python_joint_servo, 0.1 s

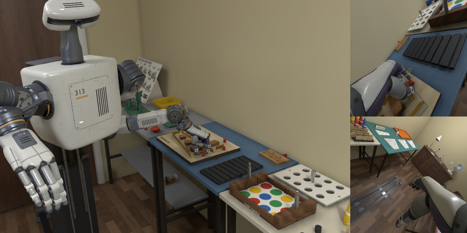R joints 35 80 -6 126 -103 89 -143, 444 -368 369, 0 0 -100, 100 0 0, 96, tips 15 -12 123, 21 106 124, 4 106 125, -13 107 122, -28 104 102. L joints -41 1 55 129 33 -60 -1, 194 519 41, 5 5 -100, -78 -63 -7, 9, tips 14 -31 124, 15 -66 126, 7 -43 66, -10 -42 58, -22 -40 53. Torso joints 728. Base. Camera 1075 -665 751, -62 71 -34, 76 65 -5
right.servo_j([0.606, 1.402, -0.109, 2.207, -1.795, 1.551, -2.498])
right.gripper.move(0.096)
right.move_thumb(0.015, -0.012, 0.123)
right.move_index(0.021, 0.106, 0.124)
right.move_middle(0.004, 0.106, 0.125)
right.move_ring(-0.013, 0.107, 0.122)
right.move_little(-0.028, 0.104, 0.102)
left.servo_j([-0.716, 0.012, 0.952, 2.255, 0.582, -1.046, -0.009])
left.gripper.move(0.009)
left.move_thumb(0.014, -0.031, 0.124)
left.move_index(0.015, -0.066, 0.126)
left.move_middle(0.007, -0.043, 0.066)
left.move_ring(-0.010, -0.042, 0.058)
left.move_little(-0.022, -0.040, 0.053)
torso.move(0.728)
base.move(0.000, 0.000, 0.000)

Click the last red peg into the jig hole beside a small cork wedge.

left.servo_j([-0.714, 0.014, 0.953, 2.257, 0.581, -1.050, -0.006])
left.gripper.move(0.011)
left.move_thumb(0.015, -0.030, 0.124)
left.move_index(0.015, -0.065, 0.125)
left.move_middle(0.007, -0.044, 0.072)
left.move_ring(-0.010, -0.040, 0.062)
left.move_little(-0.021, -0.039, 0.057)
